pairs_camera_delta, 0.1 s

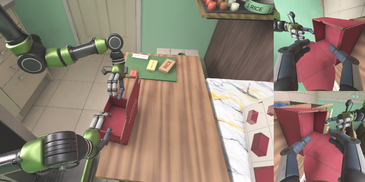R -113 127 620, 30 -37 88, -10 -93 -36, 48, tips 0 -32 145, 12 33 147, -12 33 146. L -89 18 709, -6 96 -27, 28 28 92, 50, tips 0 35 146, 12 -33 147, -12 -33 147. Base. Camera 663, -1 -66 -75

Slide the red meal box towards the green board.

R: position x=-1 y=+4 z=+5 rotation rx=+0.2 ry=-0.5 rz=+0.4 grip=+24 thumb thumb_x=+0 thumb_y=-25 thumb_z=+0 index index_x=+0 index_y=+0 index_z=+0 middle middle_x=+0 middle_y=+1 middle_z=+0 | L: position x=+0 y=-2 z=-2 grip=+1 index index_x=+0 index_y=+0 index_z=+0 middle middle_x=+0 middle_y=+0 middle_z=+0 | base forward=+0 left=+0 turn_left=+0.0
